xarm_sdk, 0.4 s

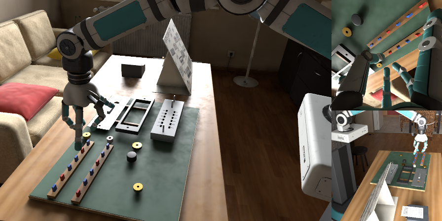R 743 138 133, 1 0 -100, 98 18 1, 28, tips 0 -22 147, 111 -36 131, 13 18 147, -13 18 147, -111 -36 131. Base. Camera 300 638 591, 30 -79 -53, -92 -38 5
arm.set_servo_cartesian([742.6, 138.0, 133.4, 179.6, 0.1, 100.5])
arm.set_gripper_position(149)
arm.move_thumb(0.0, -21.6, 146.6)
arm.move_index(111.2, -36.1, 130.7)
arm.move_middle(12.7, 18.1, 147.0)
arm.move_ring(-13.0, 17.7, 146.9)
arm.move_little(-111.3, -36.1, 130.7)
base.move(0.0, 0.0, 0.0)

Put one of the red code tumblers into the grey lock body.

arm.set_servo_cartesian([749.7, 140.0, 120.6, 179.7, 0.1, 100.5])
arm.move_thumb(0.0, -22.1, 146.0)
arm.move_index(113.5, -36.4, 128.3)
arm.move_middle(12.7, 17.1, 147.0)
arm.move_ring(-13.3, 17.9, 147.0)
arm.move_little(-113.5, -36.4, 128.3)
